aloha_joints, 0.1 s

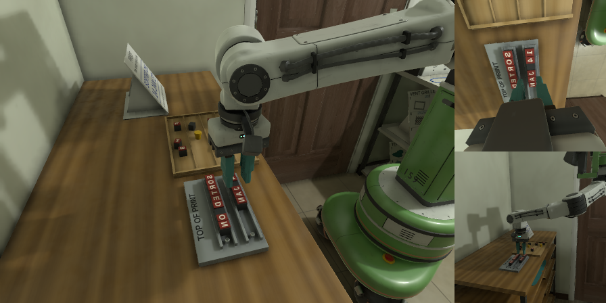R joints -75 76 100 80 -78 -77 72, 775 264 77, 1 0 -100, -99 -17 -1, 26. Torso joints 533. Base. Camera 863 634 412, -15 -79 -59, -98 18 0
[-1.303, 1.329, 1.750, 1.395, -1.359, -1.350, 1.265, 0.28, 0.533, 0.000, 0.000, 0.000]

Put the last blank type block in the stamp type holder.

[-1.234, 1.318, 1.741, 1.458, -1.342, -1.374, 0.961, 0.28, 0.533, 0.000, 0.000, 0.000]
